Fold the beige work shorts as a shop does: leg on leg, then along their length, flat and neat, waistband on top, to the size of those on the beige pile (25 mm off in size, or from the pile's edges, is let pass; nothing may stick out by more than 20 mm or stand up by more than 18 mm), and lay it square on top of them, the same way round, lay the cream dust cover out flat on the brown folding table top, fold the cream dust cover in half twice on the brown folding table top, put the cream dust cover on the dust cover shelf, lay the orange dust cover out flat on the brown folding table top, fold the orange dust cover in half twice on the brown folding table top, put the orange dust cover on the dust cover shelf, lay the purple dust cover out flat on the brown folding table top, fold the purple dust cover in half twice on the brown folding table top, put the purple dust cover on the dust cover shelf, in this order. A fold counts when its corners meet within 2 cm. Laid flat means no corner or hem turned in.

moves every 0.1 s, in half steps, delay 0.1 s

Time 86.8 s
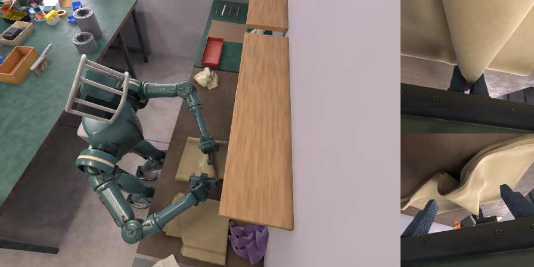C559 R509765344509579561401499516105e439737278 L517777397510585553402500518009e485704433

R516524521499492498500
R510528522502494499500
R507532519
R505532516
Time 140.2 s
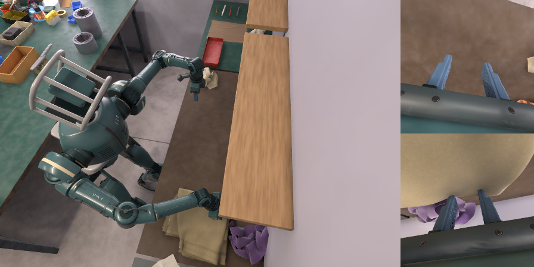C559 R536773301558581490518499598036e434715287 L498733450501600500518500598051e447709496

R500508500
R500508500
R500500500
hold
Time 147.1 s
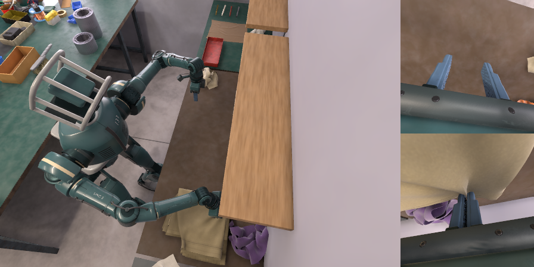C559 R537775303558581489519500598002e434716289 L498733449501600500518500598051e447709496

hold
hold
R501506506
hold
hold
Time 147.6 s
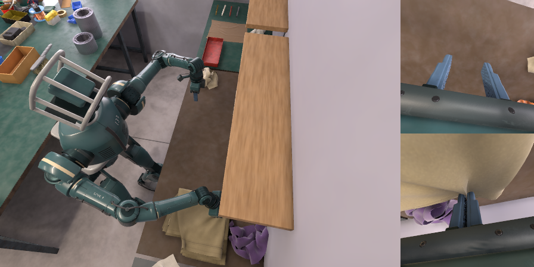C559 R537775303558581489519500598002e435716289 L498733450501600500518500598051e447709496

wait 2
R499498503
R501494506
R502490508501500502500
R503484510501500502500
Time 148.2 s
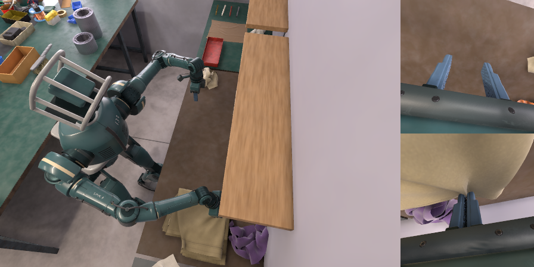C559 R537774304557581490518499598002e435715289 L498733449501600500518500598051e447709496

R506480510
R507484512
R508492514501500502500
R510496517
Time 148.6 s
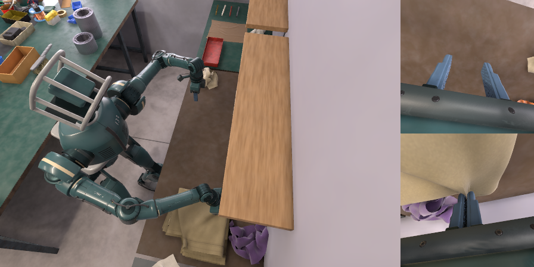C559 R538771306557582490518499598002e436714292 L498733450501600500518500598051e447709496

R511500519
R511502519
R510502517
R506500515
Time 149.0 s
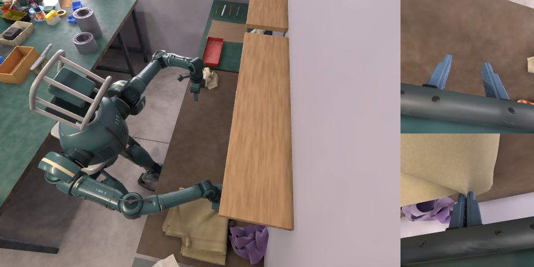C559 R540771310556582490518499598002e438714297 L498733449501600500518500598051e447709496

R504500511
R504502507
hold
R501500502
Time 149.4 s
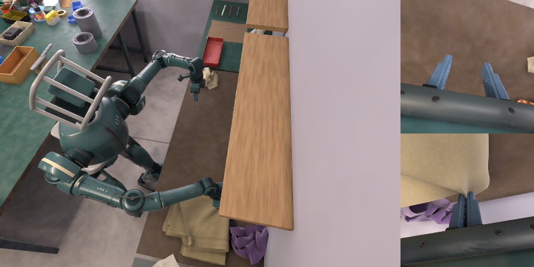C559 R541771312556582490519499598002e439715299 L498733449501600500518500598051e447709496

hold
hold
R500502500499500498538
R502504499
R502506499
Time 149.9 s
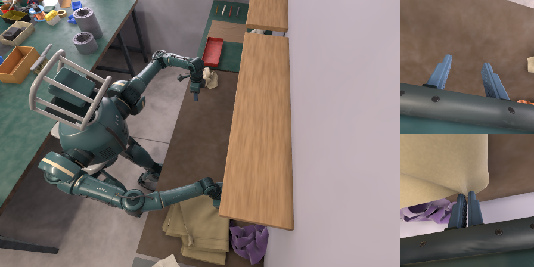C559 R541771312557582490518499598014e439715298 L498733450501600500518500598051e447709496

R499508498
R499506498500498500500
R498506497
hold
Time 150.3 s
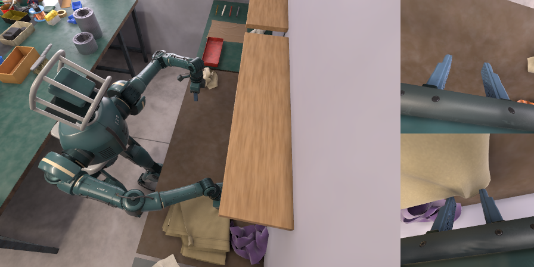C559 R541772312557582490518499598040e438716298 L498733450501600500518500598051e447709496

hold
hold
R495484499500502500520
R487468498
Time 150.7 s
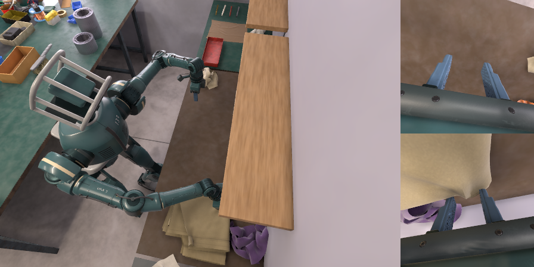C559 R541771312557582490518499598042e438715297 L498734450501600500518500598051e447709496

R473450497
R461442500
R450444501499500498500
R442452504
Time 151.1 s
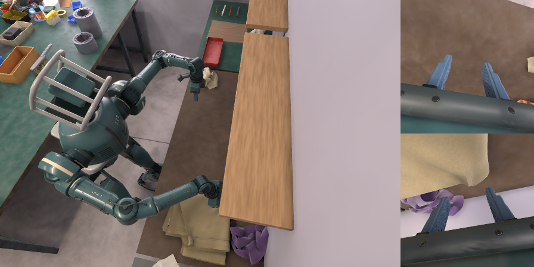C559 R533760312558581490518499598060e434708286 L498733450501600500518500598051e447709496

R438456504499500498500
R438458504
R436460505
R434462506502500499500
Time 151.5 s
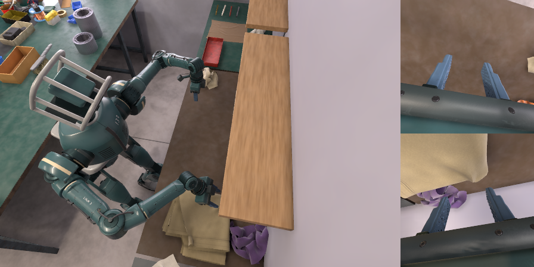C559 R517749312559580489518500598060e426701274 L498734450501600500518500598051e447709496

R434460506
R437458507500500500500
R436456509
R436458509500500500500e467470475
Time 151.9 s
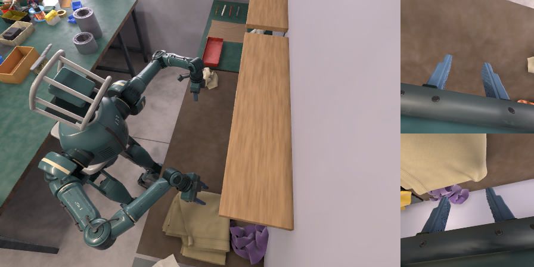C559 R505742313560580489518499598060e419696267 L498734450501600500518500598051e447709496

R435458508e465468476
R435458508499500498500
R436458509
R438460508
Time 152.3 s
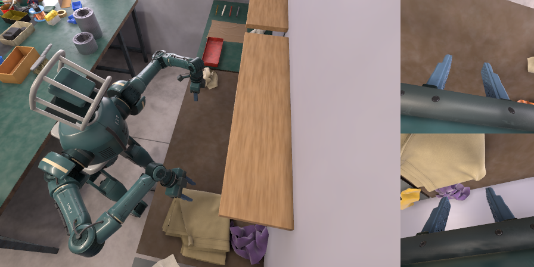C559 R490732315561579489518499598060e411690262 L498733450501600500518500598051e447709496

R444462507
R450468506
R461476504500500500500
R476484502
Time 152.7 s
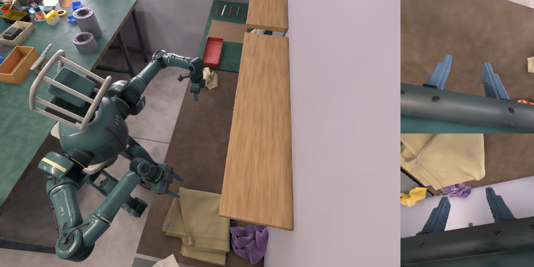C559 R480725316561578489518499598060e406687259 L498733450501600500518500598051e447709496

R487492501
hold
hold
hold
R503504505498500501500 L504504484497500499510
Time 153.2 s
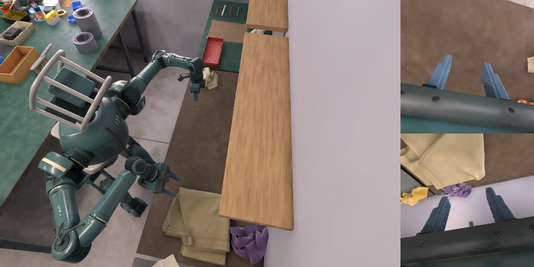C559 R478724316561578489519499598060e405686258 L498733450501600500518500598051e447709496

R503508510494500501500 L508506465494498497500
R504514514489500502500 L514510444488498495500
R504518519489500502500 L517512430485498495500
R505520520488500503500 L518514423484498493500
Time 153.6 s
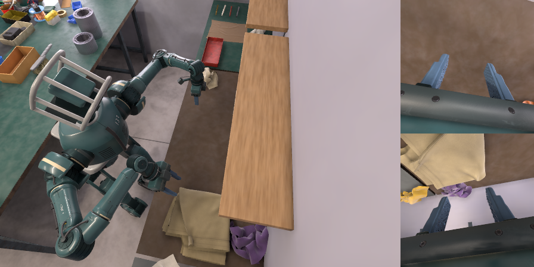C559 R478727318560578485518505598060e410685262 L500735440503600494517506598061e450705495

R505522520488500503500 L517514421483498491500
R505522520488500503500e531490530 L518514423482498492500
R505520520488500503500 L518514423482498492500
R505520520486500504500 L519514422482498492500
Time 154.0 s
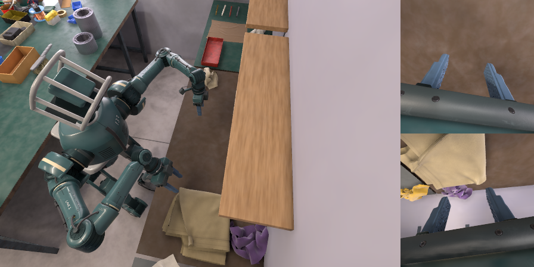C559 R479731323559578477518514597060e417684268 L504738424509598482516516597061e456700491

R505520520486500504500 L520516423482498492500
R506520518486500504500 L520516423482496492500
R506522518488500503500 L520514423482496492500e527474475
R506522518488500503500 L519514424481498490500
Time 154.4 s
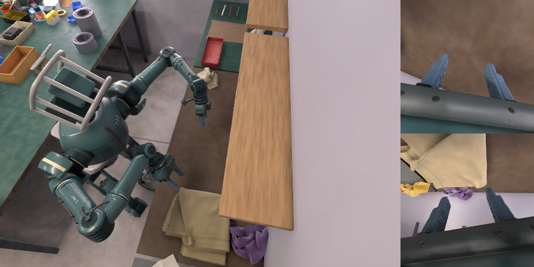C559 R481736327557576469518525595060e423684276 L509742407515594470515528595061e462696486

R506522518486500504500 L520514423479498491500
R506524518485500502500 L519516424480498493500
R506526518485500502500 L521516425481496490500
R505524513486500504500 L521516425481496490500
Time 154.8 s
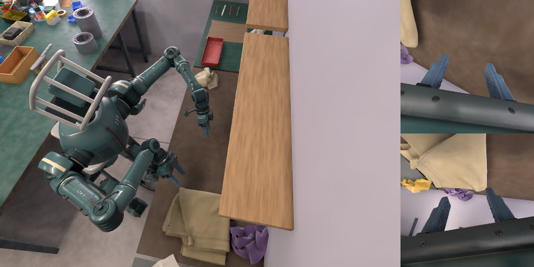C559 R482741331556573461517536592060e430685284 L513745391521588458516540590061e469693480

R506524515486500504500 L521518425482496492500
R506526515486500504500 L521518425483496494500
R506526515486500504500 L522518427484496493500e533488453
R505526513486500504500 L523518429485496495500
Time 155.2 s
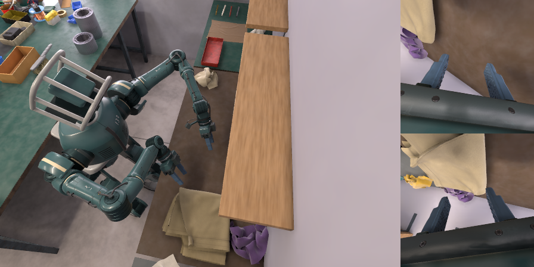C559 R483746334554570453517546587060e434687292 L518749375527581448515550585061e476691470

R505526513487500501500 L522520430485494495500
R508526514487500501500 L522524430485494495500
R508528514486500504500 L522524430485494495500
R506528515486500504500 L523524429485494495500
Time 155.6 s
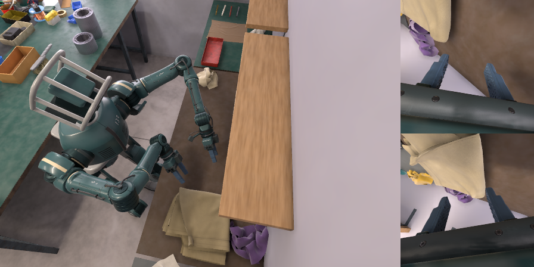C559 R485752337553565446516555582060e438690301 L523754359532574441514558580061e483692458

R506528515486500504500 L524524430485496495500
R507528512486498504500 L523524431485496495500
R507530512485498502500 L524526433484494496500
R508528509486500504500 L522524439486494496500
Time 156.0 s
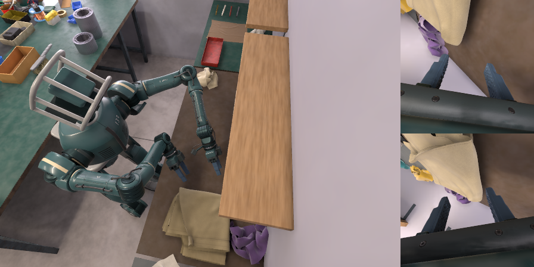C559 R486758340552560439514564575060e441694309 L528759344537566435514566574061e489699447

R507524508488500503500 L518522448488494495500e512536456
R505518504491500501500 L515514461491496496500e508530470
R504512502494500501500e502504511 L511510475492498498500e503526482
R503506501e502500511 L506504487
